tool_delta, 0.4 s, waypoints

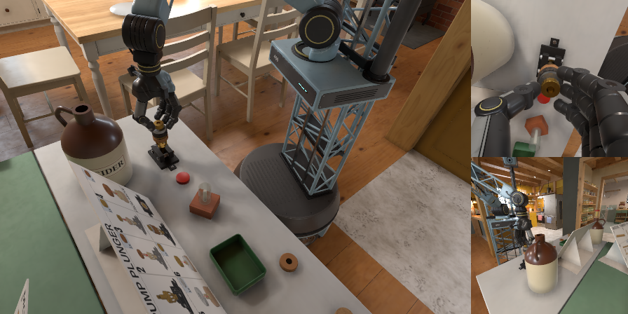R -202 602 721, 0 100 0, 68 0 73, 28, tips 0 -25 176, 30 19 177, 0 26 179, -30 19 177. Camera 767, 5 72 69, 100 -7 0

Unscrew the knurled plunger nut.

R501501500500500539505t500497500i500504500m500504500r500504500
